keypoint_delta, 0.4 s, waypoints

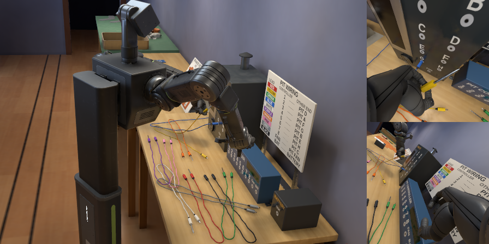R 270 747 1371, 13 94 32, 35 -34 87, 13, tips 14 22 91, 14 58 91, 6 37 62, -9 34 56, -18 33 50. L 150 803 1822, 29 72 -62, -45 -47 -76, 0, tips 14 -34 90, 16 -41 91, 6 -38 53, -8 -36 47, -18 -35 43. Base. Camera 994, 2 42 91, 100 -5 0

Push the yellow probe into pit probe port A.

R500500501498501495501498503t500500500i500499500m500500500r500500500l500500499 L467413540552495524536499527t503485490i503513490r500499499l500500500 B500500500
